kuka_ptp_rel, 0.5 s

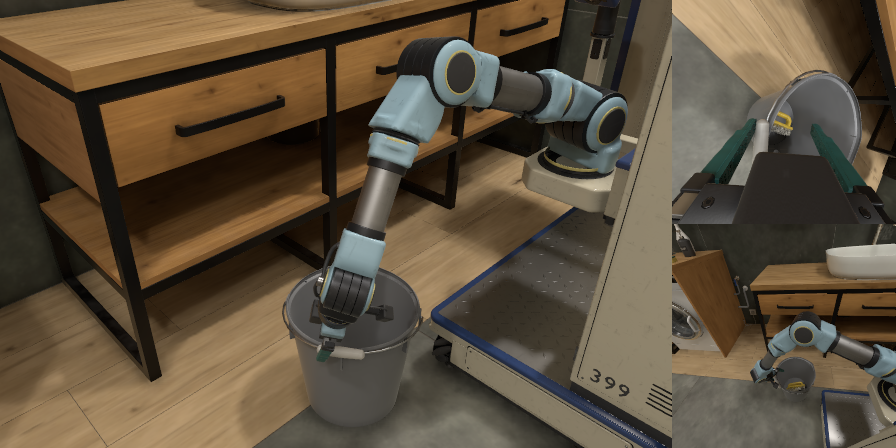R joints 15 64 14 87 -54 58 83, 691 -310 279, -24 -49 -84, -69 -52 50, 80. Torso joints 201. Camera 1230 298 1018, -58 -62 -52, -72 69 -1

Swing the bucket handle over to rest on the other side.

PTP_REL {A1 -0.87, A2 3.90, A3 -1.22, A4 -2.63, A5 -0.45, A6 -1.49, A7 0.71}
